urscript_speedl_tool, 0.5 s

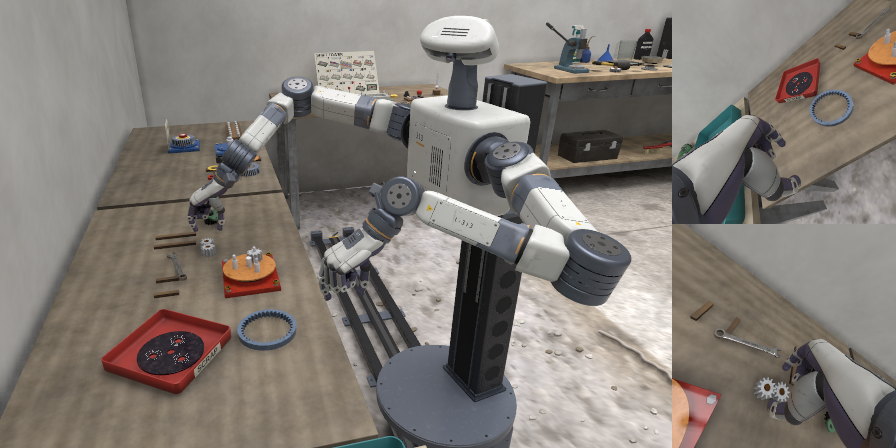R -364 616 1263, 0 100 0, -100 0 -9, 33, tips 15 14 124, 15 80 125, 6 44 74, -10 40 66, -21 39 60. L 12 542 819, -1 100 1, 97 0 23, 32, tips 15 -15 124, 15 -79 125, 6 -43 74, -10 -41 66, -21 -39 60. Base. Camera 705, 0 44 90, 100 1 0

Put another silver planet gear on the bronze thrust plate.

speedl(in_tool([-0.005, 0.008, 0.061, 0.01, 0.02, -0.14]), a=5) # right
rq_move(168) # right
set_thumb([0.000, 0.000, 0.000]) # right
set_index([0.000, 0.000, 0.000]) # right
set_middle([0.000, 0.000, 0.000]) # right
set_ring([0.000, 0.000, 0.000]) # right
set_little([0.000, 0.000, 0.000]) # right
speedl(in_tool([0.000, 0.000, 0.000, 0.00, 0.00, 0.00]), a=5) # left
rq_move(171) # left
set_thumb([0.000, 0.000, 0.000]) # left
set_index([0.000, 0.000, 0.000]) # left
set_middle([0.000, 0.000, 0.000]) # left
set_ring([0.000, 0.000, 0.000]) # left
set_little([0.000, 0.000, 0.000]) # left
set_base([0.000, 0.000, 0.000])
